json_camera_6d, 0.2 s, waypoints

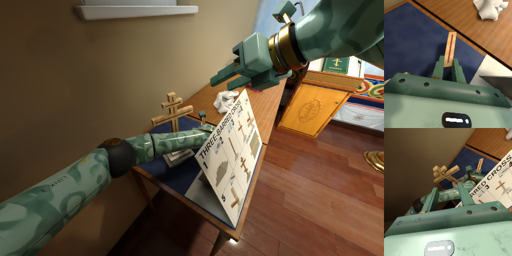R 77 -107 333, -56 13 82, 83 2 56, 46. L 56 23 701, 1 -3 100, 100 7 -1, 19. Base. Camera 529, 0 -75 -66
{"right": {"position": [0.077, -0.107, 0.333], "rotation": [-0.052, -0.992, 0.117, 0.828, 0.022, 0.561], "gripper": 0.046}, "left": {"position": [0.056, 0.023, 0.701], "rotation": [0.073, -0.997, -0.035, 0.997, 0.073, -0.010], "gripper": 0.019}, "base": [0.000, 0.000, 0.000]}

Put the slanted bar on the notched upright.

{"right": {"position": [0.076, -0.107, 0.333], "rotation": [-0.060, -0.992, 0.112, 0.828, 0.013, 0.560], "gripper": 0.046}, "left": {"position": [0.057, 0.020, 0.672], "rotation": [0.321, -0.934, -0.157, 0.935, 0.339, -0.105], "gripper": 0.009}, "base": [0.000, 0.000, -0.001]}
